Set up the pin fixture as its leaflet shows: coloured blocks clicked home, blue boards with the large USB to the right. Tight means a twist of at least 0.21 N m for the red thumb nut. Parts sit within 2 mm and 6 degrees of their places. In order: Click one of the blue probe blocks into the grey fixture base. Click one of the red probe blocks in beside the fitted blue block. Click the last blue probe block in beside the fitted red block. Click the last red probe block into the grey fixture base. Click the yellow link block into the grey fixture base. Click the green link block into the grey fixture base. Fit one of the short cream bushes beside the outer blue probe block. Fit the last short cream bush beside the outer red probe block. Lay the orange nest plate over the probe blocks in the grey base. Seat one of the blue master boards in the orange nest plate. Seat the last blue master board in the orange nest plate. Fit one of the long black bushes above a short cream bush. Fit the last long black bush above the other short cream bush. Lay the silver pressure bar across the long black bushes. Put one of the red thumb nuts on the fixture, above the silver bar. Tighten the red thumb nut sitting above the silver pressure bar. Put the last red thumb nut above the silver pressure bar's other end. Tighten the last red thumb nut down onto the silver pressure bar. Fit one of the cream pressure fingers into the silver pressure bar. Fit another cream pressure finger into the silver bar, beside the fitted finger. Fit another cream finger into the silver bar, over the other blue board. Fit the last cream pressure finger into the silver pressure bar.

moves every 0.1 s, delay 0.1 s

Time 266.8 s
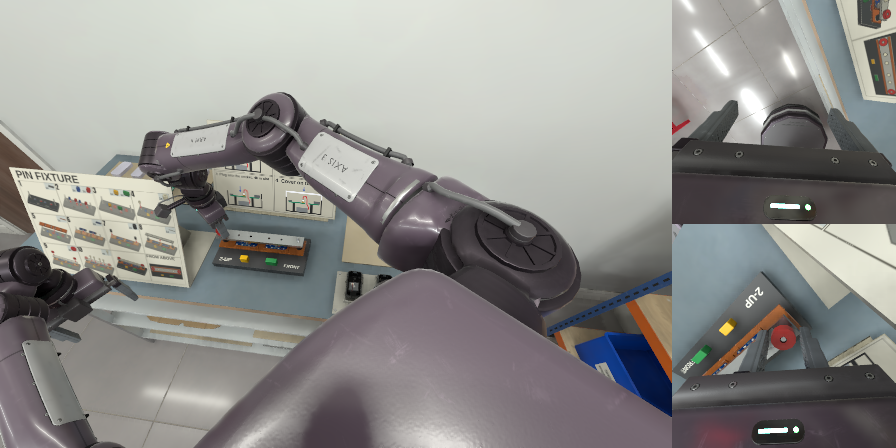C552 R421650361500600500429500571038e485553331 L374647299500600500565500576110e432606231 E451552

hold
hold
R502499498
hold
R502499498500504500500
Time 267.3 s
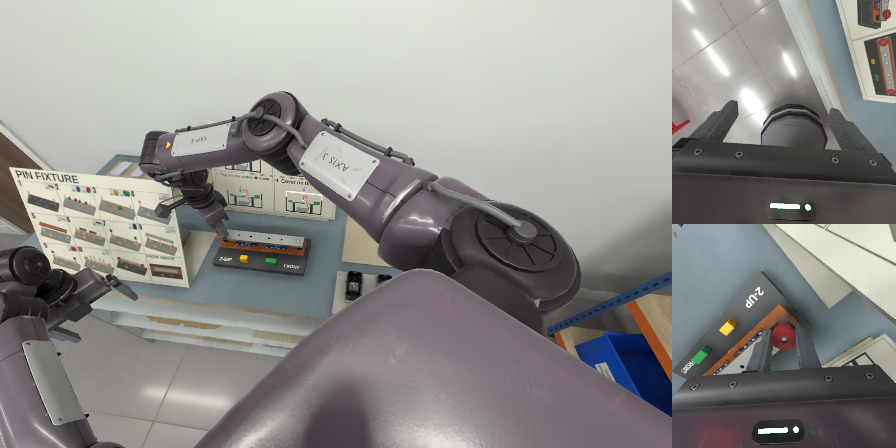C552 R421650361500600500429500571027e486553331 L374647299500600500565500576110e432606231 E451552

R502499498500521500500
R502499498500540500500
R502499498500548501500e497510497
R502499498500550501500
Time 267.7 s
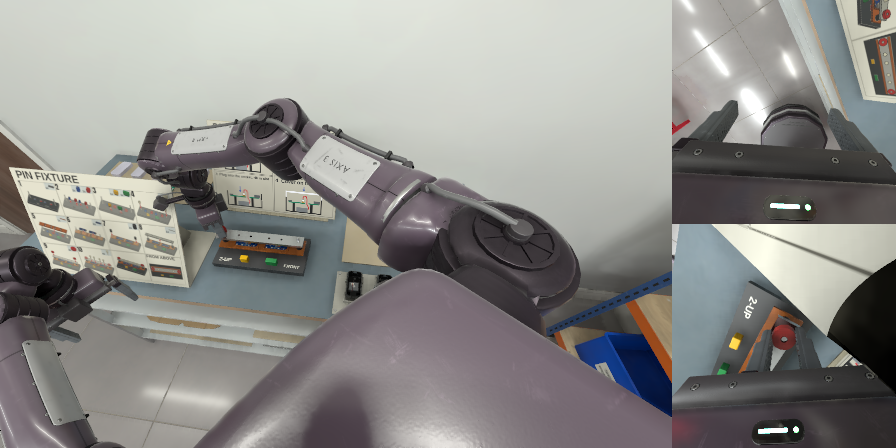C552 R421650361500600500463500593027e486555331 L374647299500600500565500576110e432606231 E451552

R502499498500550500500
R502499498500550500500
R502499498500550501500
R502499498500546500500e496504495
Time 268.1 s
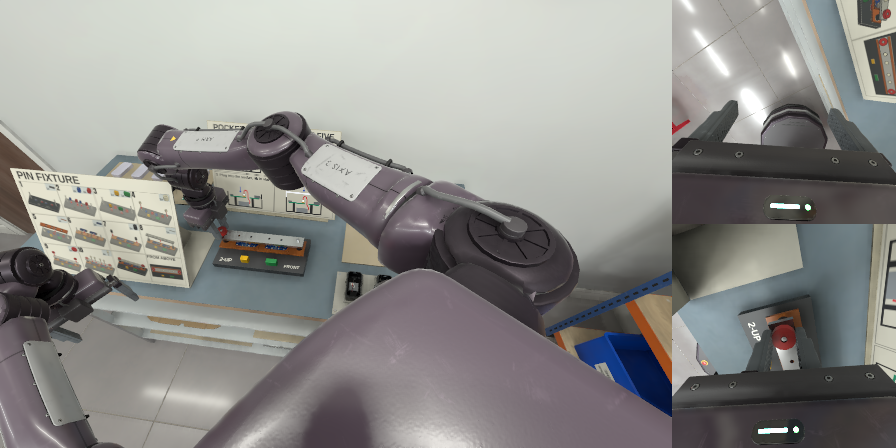C552 R421651361500600500538500593027e485559331 L374648299500600500565500576110e432606231 E451552

R502499498500528500500
R502499498500510501500
hold
hold
